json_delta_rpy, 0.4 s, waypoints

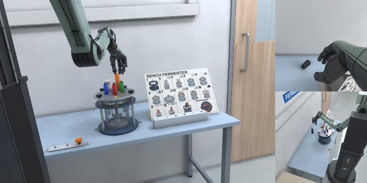R 282 627 288, -1 -1 -100, 61 79 -1, 40, tips 19 27 148, 31 85 150, 9 86 150, -13 48 80. Base. Camera 195 -532 439, 17 96 -24, 98 -19 -8

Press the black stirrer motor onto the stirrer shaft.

{"arm": {"position": {"x": 26.0, "y": 54.9, "z": -16.1}, "rotation": {"roll": 0.6, "pitch": -0.5, "yaw": -16.1}, "grip": 0.35, "thumb": {"thumb_x": 0.0, "thumb_y": -0.2, "thumb_z": 0.8}, "index": {"index_x": -0.7, "index_y": 0.0, "index_z": 0.0}, "middle": {"middle_x": 0.0, "middle_y": -0.1, "middle_z": 0.0}, "ring": {"ring_x": 0.0, "ring_y": 0.2, "ring_z": -0.3}}}
